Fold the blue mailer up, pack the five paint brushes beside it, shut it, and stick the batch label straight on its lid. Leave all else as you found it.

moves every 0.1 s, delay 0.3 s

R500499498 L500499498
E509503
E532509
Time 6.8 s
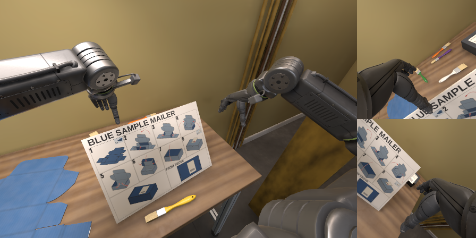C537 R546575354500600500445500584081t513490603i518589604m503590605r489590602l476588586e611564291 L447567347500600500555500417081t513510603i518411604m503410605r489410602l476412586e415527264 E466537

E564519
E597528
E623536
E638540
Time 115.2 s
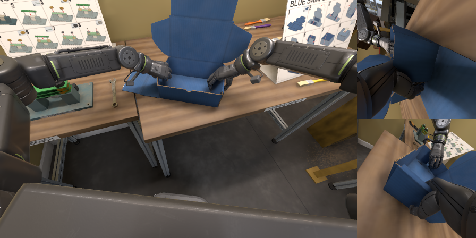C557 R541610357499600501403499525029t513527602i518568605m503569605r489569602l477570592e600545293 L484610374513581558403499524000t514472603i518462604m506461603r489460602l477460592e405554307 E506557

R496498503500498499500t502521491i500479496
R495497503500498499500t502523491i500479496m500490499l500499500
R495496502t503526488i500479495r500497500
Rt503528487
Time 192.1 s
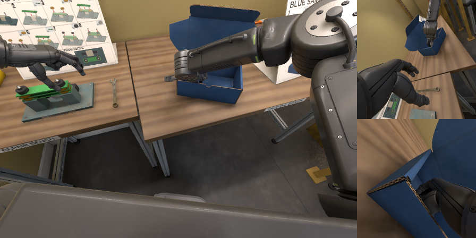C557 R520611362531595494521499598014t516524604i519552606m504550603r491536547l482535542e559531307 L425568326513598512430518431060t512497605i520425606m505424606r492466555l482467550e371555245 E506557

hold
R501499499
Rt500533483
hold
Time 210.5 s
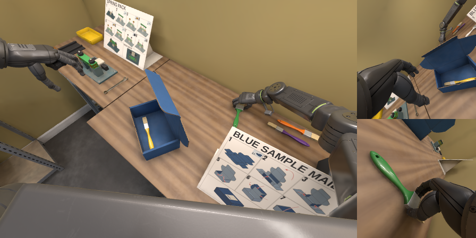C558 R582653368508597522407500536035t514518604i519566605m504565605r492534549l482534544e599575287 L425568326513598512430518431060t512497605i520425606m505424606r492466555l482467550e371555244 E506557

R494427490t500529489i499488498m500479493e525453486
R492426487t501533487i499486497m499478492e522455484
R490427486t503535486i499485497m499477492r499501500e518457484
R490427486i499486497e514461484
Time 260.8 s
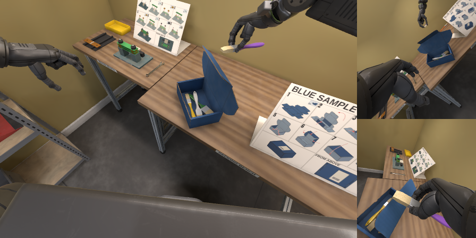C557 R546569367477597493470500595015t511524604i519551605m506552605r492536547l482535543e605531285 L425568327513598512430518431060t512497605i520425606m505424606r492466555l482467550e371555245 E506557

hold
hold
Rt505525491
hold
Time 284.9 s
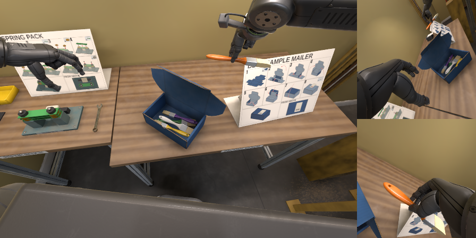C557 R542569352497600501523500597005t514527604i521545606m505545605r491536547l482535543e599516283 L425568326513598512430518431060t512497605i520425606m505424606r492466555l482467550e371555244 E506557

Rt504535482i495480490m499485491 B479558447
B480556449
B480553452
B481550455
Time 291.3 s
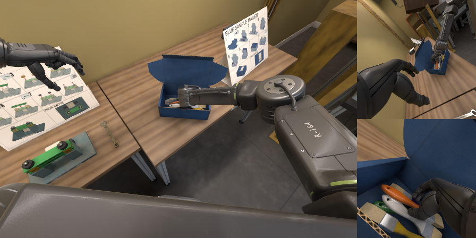C558 R504645373499599515497485599024t512521605i520557605m506557606r492534552l482533547e560567306 L425568326513598512430518431060t512497605i520425606m505424606r492466555l482467550e371555244 E506557

Rr500500502l500500501
Rl501500501
R501493498l501500501
R501482498l501500501
R502465495l500500501 L509499507503505502500t500497500i500504500m500504500
R504448492e516465504 L523500523509513505500
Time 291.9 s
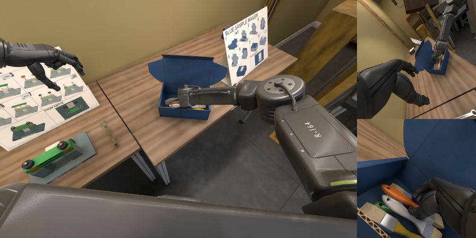C558 R504644373499599515497485599022t512522604i520557605m506557606r492534555l482533549e561567306 L425568326513598512430518431060t512497605i520425606m505424606r492466555l482467550e371555244 E506557

R510437486500497499500e527456501 L535501538515520508500
R517435480498493498500e535451497 L542501546518524509500t500501500i500499500m500501500
R527438474496486496500e545450489 L543502547519526510500t500493500i500503500m500504499r500500499l500500499
R535442468494481495500e551448481 L543502547519526510500t500500499i500500499m501500500r499500500l500501500
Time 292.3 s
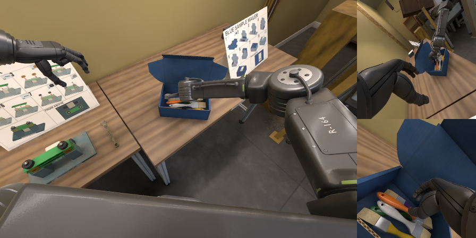C558 R505629371500599516496484599022t512522604i520557605m506557606r492534555l482533550e567557307 L431568333510598519421519442054t512495605i520428606m505428606r492466555l482467550e372550252 E506557

R541446465493476494500e552449474 L542503546519526510500t500497500i500502500m500502500
R543447464492475493500 L541504546520526509500t500501500i500499500m500498500r500500501l500500501
R542450471494474493500t500494500i500505500m500506499 L539505547520526509500m500499500
R537454482498472492500t500489500i500511500m500511499 L538505547520526509500
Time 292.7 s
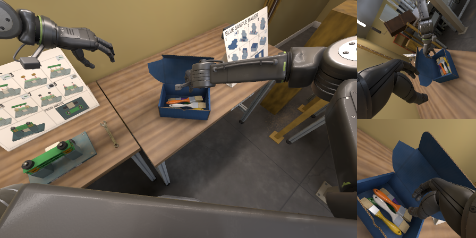C558 R513611362502599512480488597022t512522604i520557605m506557606r492534555l482533550e579544304 L443569348507594534407519469050t512492605i520429605m505430605r492466555l482467550e374543265 E506557

R532461493503470491500t500486500i500514500m500514500 L538506548519525510500
R527467502509469491500 L537506548519525510500
R524472508514468491500 L531506539516521508500e535503540
R523475513516467491500 L519503523511513504500
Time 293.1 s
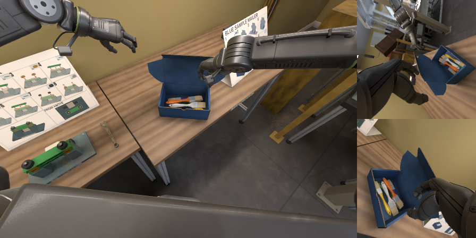C558 R528593354509599511446496584041t512513604i520566605m506566605r492534555l482533550e597527290 L457570368512584553401509507052t512493605i520429605m505429605r492466556l482467550e386538288 E506557

R523476515517467491500
R523476516517467491500
R524477517518467491500 L500499498
R526479519518466491500
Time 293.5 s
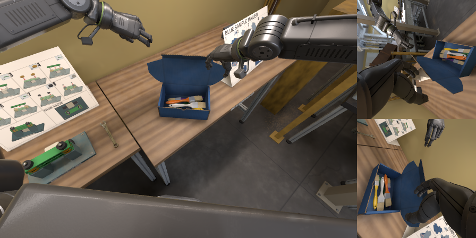C558 R536584358511594531417491555051t512507604i520572605m506572605r492534555l482533550e604526283 L465572378517577562403500526052t512493605i520429605m505429605r492466556l482467551e394539297 E506557

R528480520518466491500
R529481520518466491500
R524484515515472493500e503521502
R514490508510483496500e500511503
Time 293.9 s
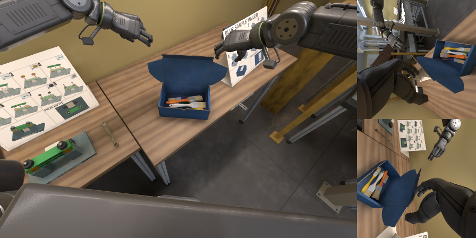C558 R544576366504585553402494517052t512507604i520572605m506572605r492534555l482533550e610533281 L465572378517576562403500526052t512493605i520429605m505429605r492466556l482467551e395539298 E506557

R505495502e499503502
R501498499502498499500
hold
hold
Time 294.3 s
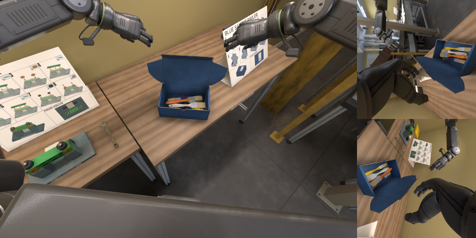C558 R550572370494577563400499493052t512507604i520572605m506572605r492534555l482533550e610539280 L465572378517576562403500526052t512493605i520429605m505429605r492466556l482467551e394539297 E506557

hold
hold
hold
L501499499
hold
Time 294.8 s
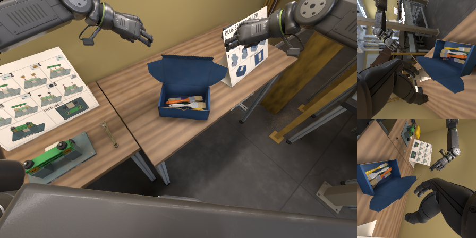C558 R550572370494577564400500492052t512507604i520572605m506572605r492534555l482533550e610539281 L465572378517576562403500526052t512493605i520429605m505429605r492466556l482467551e394539297 E506557

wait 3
R499501498 L500501498
R499506498e498507502 L500506498e502508502
R500514499e498516502 L500514498e502516502
R500523499e498525502 L500522499e502524502
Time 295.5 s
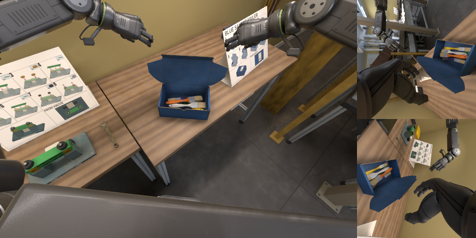C558 R550572370494577564400500492052t512507604i520572605m506572605r492534555l482533550e610539281 L466572378517576562403500526052t512493605i520429605m505429605r492466556l482467551e395539298 E506557

R500529499e499530502 L500529499e502529502
R500533499e499532502 L500533499e502532502
R500532499e499531502 L500532499e501531502
R500527498e499527502 L500527498e502527502
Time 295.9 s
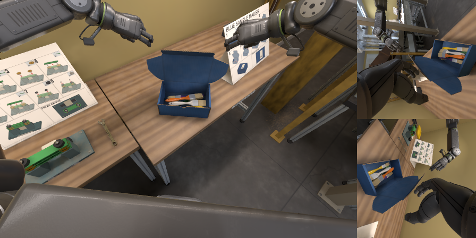C558 R550572370495577564400500492052t512507604i520572605m506572605r492534555l482533550e610537281 L466572378517576562403500526052t512493605i520429605m505429605r492466556l482467551e395537298 E506557

R500526498e499527502 L500526498e502526502
R500524498e499526502 L500524498e502526502
R500523499e499525502 L500523499e502525502
R500521499e499522502 L500520499e502522502
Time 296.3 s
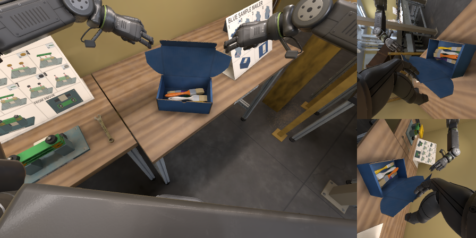C558 R550573370494577564400500492052t512507604i520572605m506572605r492534555l482533550e610539281 L466574378517576562403500526052t512493605i520429605m505429605r492466556l482467551e395539298 E506557

R500519499e499520502 L500519499e503521502
R500516498e498520501 L500516498e502520502
R500510498e498516501 L500510498e502516502
hold
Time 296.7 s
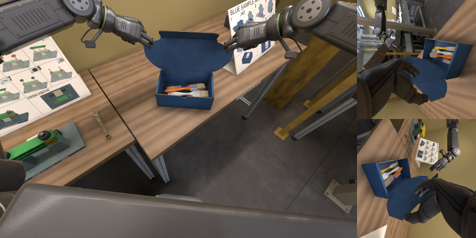C558 R550574370495577564400500492052t512507604i520572605m506572605r492534555l482533550e610539281 L466574378517576562403500526052t512493605i520429605m505429605r492466556l482467551e395539298 E506557

R500500499
hold
hold
hold
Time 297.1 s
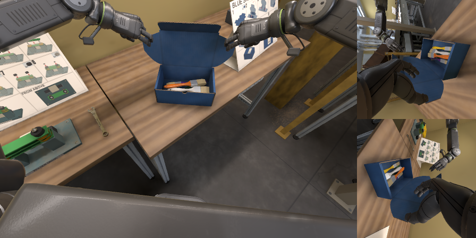C558 R550572370495577564400500492052t512507604i520572605m506572605r492534555l482533550e610539281 L466571378517576562403500526052t512493605i520429605m505429605r492466556l482467551e395539298 E506557

Le502511504
Le502519505
Le502525505
Le503528506
Re499501501 Le505528505
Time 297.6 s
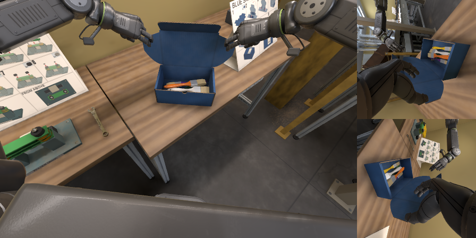C558 R550572370494577564400500492052t512507604i520572605m506572605r492534555l482533550e610539281 L466572378517577562404500526052t512493605i520429605m505429605r492466556l482467551e395542298 E506557

L500500499500500500500e507529506
Le506524504
hold
hold
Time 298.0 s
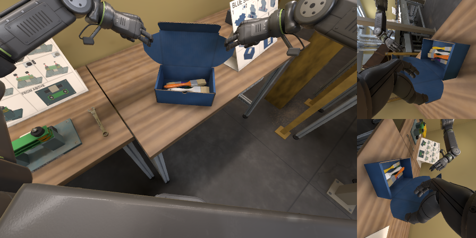C558 R550572370495577564400500492052t512507604i520572605m506572605r492534555l482533550e610539281 L466572378517577562404500526052t512493605i520429605m505429605r492466556l482467551e395551299 E506557

hold
hold
hold
Re499512503
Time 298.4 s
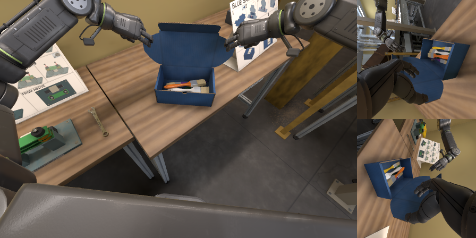C558 R550572370495577564400500492052t512507604i520572605m506572605r492534555l482533550e610539281 L466572378517577562404500526052t512493605i520429605m505429605r492466556l482467551e396555300 E506557

Re500523503
Re499531505
Re498530506
Re496530505 Le502501502
Re494530506
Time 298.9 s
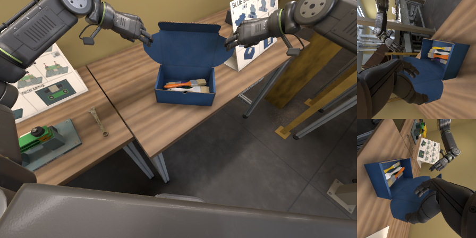C558 R550572370494577564400500491052t512507604i520572605m506572605r492534555l482533550e611542281 L466572378517577562404500526052t512493605i520429605m505429605r492466556l482467551e396555300 E506557

Re494525505
hold
hold
hold
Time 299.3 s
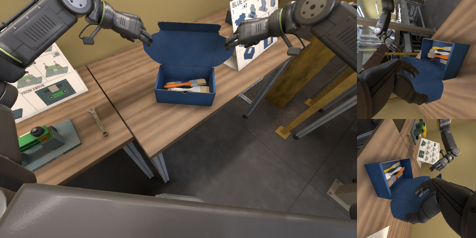C558 R550571370494577564400500491052t512507604i520572605m506572605r492534555l482533550e609554283 L466572378517577562404500526052t512493605i520429605m505429605r492466556l482467551e396554300 E506557

hold
R502504513503490500500 L498505513502510500500
R504510526505481501500 L497510526504520499500
R502515536505475501500 L501515535505525498500
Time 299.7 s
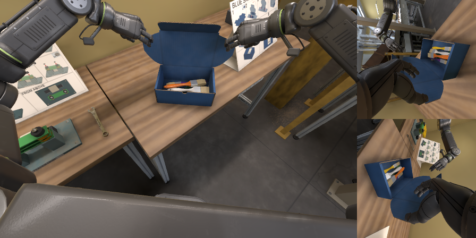C558 R550572370494577564400500492052t512507604i520572605m506572605r492534555l482533550e609556283 L466572378517577562404500526052t512493605i520429605m505429605r492466556l482467551e396555300 E506557

R496517535505477502500 L509517534505523498500
R486516523503487501500 L518516521
R478513509502499500500t500503500i500497500m499497500 L523513506502501500500t500498500i500503500m500503500
R480508498501512499500t500506500i500498500m499498500 L520508494501488500500i500501500m500502500l501500499
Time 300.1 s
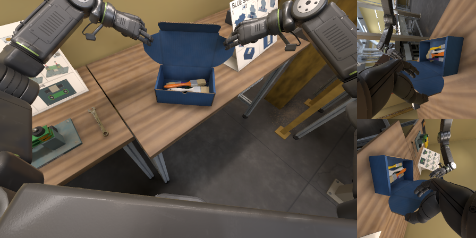C558 R550576381477573564405499467052t512507604i520572605m506572605r492534555l482533550e598558292 L466576388534573559413500549052t512493605i520429605m505429605r492466556l482467551e408557308 E506557

R485504492501522499500t501511499i500495500m500495499r500500498l500500499 L513503489501478500500t501492500i500504500m500504500r500500498l501500498
R491502490501527500500t501516499i500494500m500494499l501500498 L508501488501474500500t501487499i499505500m500505499
R493501489501528501500t501499500i500498500m500497500r500500501l500500501 L506501488501473499500t501485499i499506500m500506499r500500497l500500498e477493487
R494501489501525503500t501498500i500499500m500500501l500500501 L505501489500475497500t502485498i499508499m499509498l500500498e480491488
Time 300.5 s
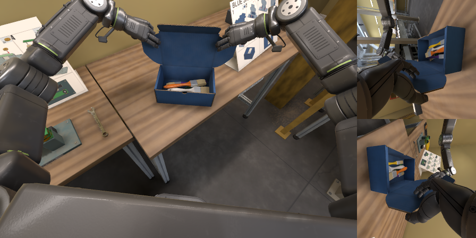C558 R544580383480573566404500471047t512510604i520570605m505570605r492534555l482533550e595560294 L472580390531573561411499546050t512492605i520430605m506430605r492466556l482467550e411559309 E506557

R494500489501522505500t502502500i500498500m500497500r500500501l500500501e514493489 L504500488500478495500t502488498i500508499m499511498r500500498e483493489
R495500488501519507500t503512499i500495500m500495499r500500498l500500498 L503500487500481493500t502491498i500507499m499513498r500500498l501500498
R495499487502516508500t503516498i499493499m499493498l501500498 L503499487501483492500t502491498i500506499r500500498
R495499486502514508500t502512498m499493498r500500497 L502499487501485491500r500500498l500500498
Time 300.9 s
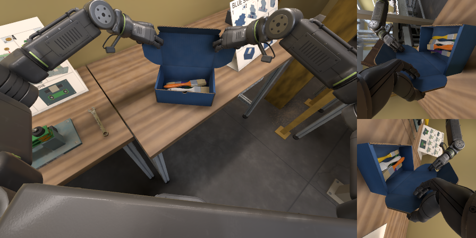C558 R543580380503572570400499506041t511513604i520566605m506567605r492533556l482533550e603559288 L474580386510572569401501513029t512478603i519440605m506434605r492466552l482467547e401557304 E506557

R494499487502511508500t501510498i499494499m499490498l501500498 L502499486501488491500t501493499i500503500m499508499r500500498l500500498
R495499487502504508500t500501500i500497500m500493499r500500498 L502499486500496492500t501494499i500503500m499508499r500500498
R495499487502497508500t500497501i501500500m500496500r500500498l500500498 L503499486501504493500t501494499i500503500r500499498l500499498
R495500487503491507500t500498501i501500500m500497500r500500498l500500498 L503500486501509493500t501493498i500504499m500508498
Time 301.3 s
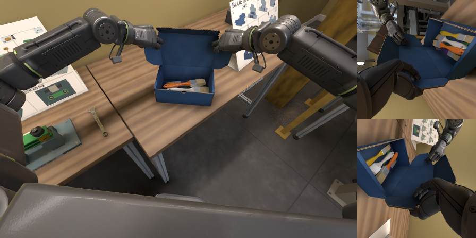C558 R541580376509571570403491522023t512525603i519559604m505563604r492533553l483533548e606558285 L474580383504571570400509497017t513473602i519445604m506440604r492466550l482467545e398557301 E506557

R494500487503489507500t502503500m500499500r500500498 L503500487501511493500t501492498i500504500
R494501489502488506500t502507499i500498500m500499500r500500498l500500498 L504500488501512493500t501491497r499499499l500499499
R494501491502488505500t502509498i499497500m500499500r500501498l500501498 L505500490501512494500t502490497i500503500m500503500
R495500494501491503500t502509498m500498500 L504500493m500503500
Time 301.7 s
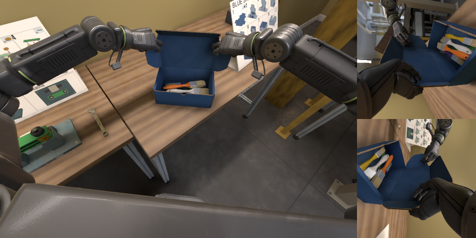C558 R539580372498569572403480516022t511523603i520557604m505558604r492533550l482533545e610561281 L476580378515569570402519502009t512470602i519450604m505448604r492465548l482466543e394559297 E506557

Rr500501499 L503500496500505498500i500502499m500504499r500499499
Rt502511497i500496499m500495499r500501499l500501499 Lt502491498i500502500m500505499
Ri500495499 Lt501492498i500502500
Rm500496499
